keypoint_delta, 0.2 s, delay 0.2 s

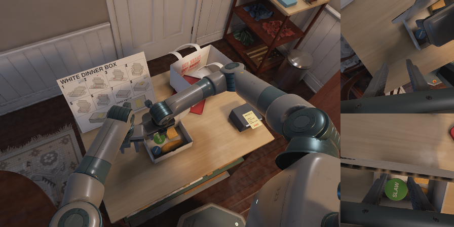R -21 1012 478, -7 99 13, 89 0 46, 51. L -128 899 357, 0 100 0, 99 0 10, 46. Base. Camera 1106, 3 86 51, 100 -4 0

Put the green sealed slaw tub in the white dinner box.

R498540510496497521488496515 B500500500
